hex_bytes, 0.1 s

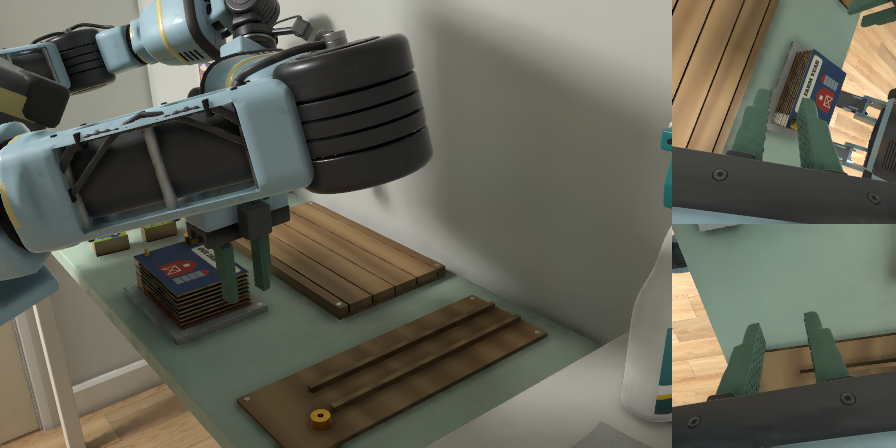R -126 402 764, 0 100 1, 77 -1 64, 34. L -124 286 1056, 7 77 -63, -62 -47 -63, 24. Base. Camera 1278, -2 39 92, 100 5 0

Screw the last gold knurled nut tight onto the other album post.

7447B28067F4813628B11800800800800800800C8D800800800
